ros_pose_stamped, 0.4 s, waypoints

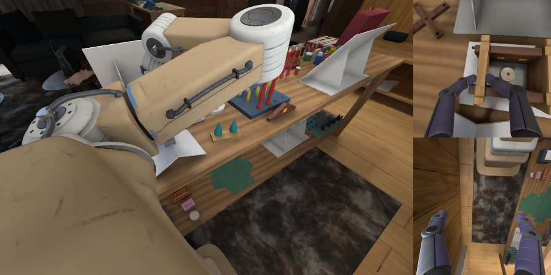R 367 -178 211, 0 0 -100, 0 100 0, 126, tips 0 -74 146, 0 74 147. L 206 600 89, -11 52 -85, 99 10 -6, 14, tips 0 13 145, 0 -17 146. Base. Head 55 45. Camera 86 67 445, 40 58 -71, 82 -57 0
right_pose: {position: {x: 0.3665, y: -0.1775, z: 0.2111}, orientation: {x: 0.000, y: -1.000, z: 0.000, w: 0.001}}
right_gripper: {position: 0.1261}
right_thumb: {thumb_x: 0.0000, thumb_y: -0.0744, thumb_z: 0.1461}
right_index: {index_x: 0.0000, index_y: 0.0737, index_z: 0.1467}
left_pose: {position: {x: 0.2063, y: 0.5998, z: 0.0891}, orientation: {x: -0.650, y: -0.707, z: -0.162, w: 0.224}}
left_gripper: {position: 0.0136}
left_thumb: {thumb_x: 0.0000, thumb_y: 0.0134, thumb_z: 0.1454}
left_index: {index_x: 0.0000, index_y: -0.0168, index_z: 0.1464}
base: {forward: 0.0000, left: 0.0000, turn_left: 0.000}
head: {pan: 0.961, tilt: 0.786}

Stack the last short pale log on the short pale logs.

right_pose: {position: {x: 0.3664, y: -0.1774, z: 0.2111}, orientation: {x: 0.000, y: -1.000, z: 0.000, w: 0.002}}
right_index: {index_x: 0.0000, index_y: 0.0736, index_z: 0.1467}
left_pose: {position: {x: 0.2081, y: 0.5998, z: 0.0878}, orientation: {x: -0.654, y: -0.704, z: -0.163, w: 0.224}}
left_gripper: {position: 0.0000}
left_thumb: {thumb_x: 0.0000, thumb_y: 0.0065, thumb_z: 0.1424}
left_index: {index_x: 0.0000, index_y: -0.0067, index_z: 0.1424}
base: {forward: -0.0002, left: 0.0000, turn_left: 0.000}
